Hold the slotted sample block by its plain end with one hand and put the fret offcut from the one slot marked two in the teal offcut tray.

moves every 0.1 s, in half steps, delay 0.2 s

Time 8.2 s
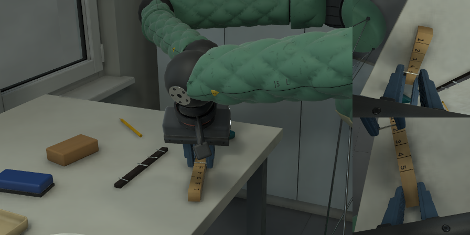C521 R507615485495587450401501512021e485560635 L508604466504589545401497516024e604526368

R483486500499480491500 L564488582483504507500e461454527
R479488499499482491500 L557494584483504507500e444446540
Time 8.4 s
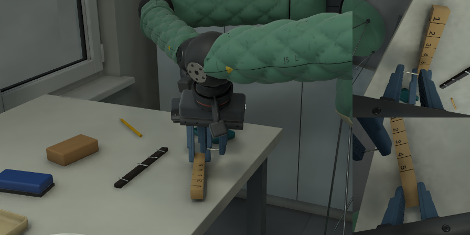C521 R506614484499587450400503507021e485559635 L515601473501592539402494518024e605523369

R477492498500482494500 L549502589483504505500e425444552
R475494498500484494500 L540506597482504504500e402440567
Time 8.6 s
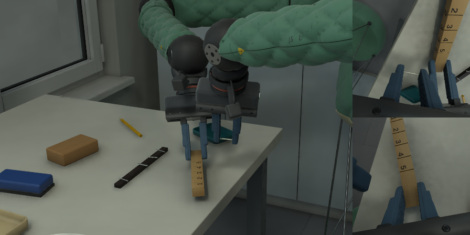C521 R504612484505587450400506500021e485559636 L521600482499594533402492520024e601518371

R479494499499488496500 L521512596482504502500e385444587
R483494500499492497500 L503516599482504502500e374444604
